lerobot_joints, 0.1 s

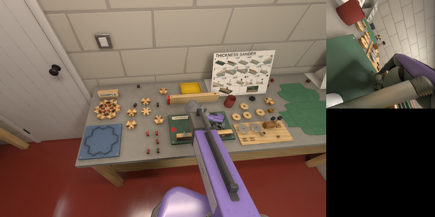R joints -23 72 104 -60 -101 89, 563 23 46, -27 -52 -81, 38 -83 40, 0, tips 15 34 121, 16 64 123, 7 31 72, -8 28 66, -17 31 56. Torso joints 697. Base. Camera 26 197 829, 57 20 -80, 33 -94 0
{"j1.pos": -22.8, "j2.pos": 71.5, "j3.pos": 103.6, "j4.pos": -59.7, "j5.pos": -100.9, "j6.pos": 88.7, "grip.pos": 0, "thumb_x.pos": 15.2, "thumb_y.pos": 33.8, "thumb_z.pos": 121.2, "index_x.pos": 15.7, "index_y.pos": 64.1, "index_z.pos": 122.5, "middle_x.pos": 7.0, "middle_y.pos": 31.5, "middle_z.pos": 72.2, "ring_x.pos": -8.0, "ring_y.pos": 28.2, "ring_z.pos": 66.0, "little_x.pos": -16.9, "little_y.pos": 30.5, "little_z.pos": 56.4, "t1.pos": 697.1, "forward.pos": 0.0, "left.pos": 0.0, "turn_left.pos": 0.0}

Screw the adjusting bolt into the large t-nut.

{"j1.pos": -16.1, "j2.pos": 77.3, "j3.pos": 101.2, "j4.pos": -41.7, "j5.pos": -98.1, "j6.pos": 73.0, "grip.pos": 0, "thumb_x.pos": 15.2, "thumb_y.pos": 32.8, "thumb_z.pos": 121.2, "index_x.pos": 15.7, "index_y.pos": 65.1, "index_z.pos": 122.5, "middle_x.pos": 6.9, "middle_y.pos": 31.1, "middle_z.pos": 72.3, "ring_x.pos": -8.1, "ring_y.pos": 28.2, "ring_z.pos": 66.1, "little_x.pos": -16.7, "little_y.pos": 30.3, "little_z.pos": 56.4, "t1.pos": 697.1, "forward.pos": 0.1, "left.pos": -0.2, "turn_left.pos": 0.0}
